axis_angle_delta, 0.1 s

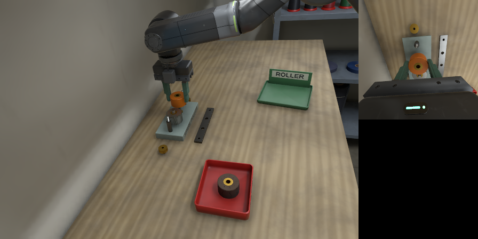R 768 -2 83, 0 0 -100, -100 -4 0, 49. Base. Camera 461 625 526, 36 -71 -61, -93 -35 -14

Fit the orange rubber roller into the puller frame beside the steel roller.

position: 0.0 0.0 -0.5; gripper: 3.9
